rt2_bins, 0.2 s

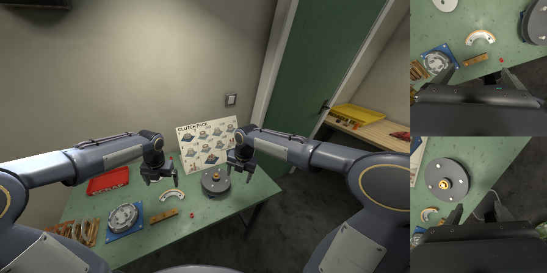R 449 -115 205, -1 0 -100, -39 -92 0, 74. L 395 208 205, 0 0 -100, 0 -100 0, 110. Base. Camera 60 6 704, 80 5 -59, 6 -100 0

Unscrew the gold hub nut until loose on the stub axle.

0 143 147 119 128 127 58 175 128 128 128 128 128 128 0 128 128 128
